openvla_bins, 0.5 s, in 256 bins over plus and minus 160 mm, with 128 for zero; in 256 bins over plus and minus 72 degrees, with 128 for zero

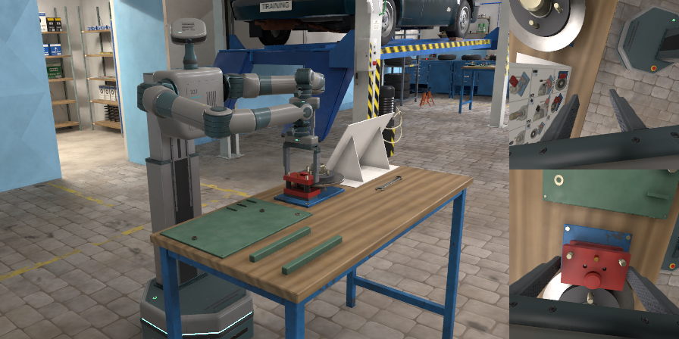R 184 28 1892, 3 96 26, -74 -15 65, 128. L 226 -159 2178, 3 96 26, -95 -5 31, 60. Base. Camera 621, -3 -96 -27

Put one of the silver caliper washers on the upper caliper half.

124 91 103 128 128 128 255 128 128 128 128 128 128 120 128 128 128
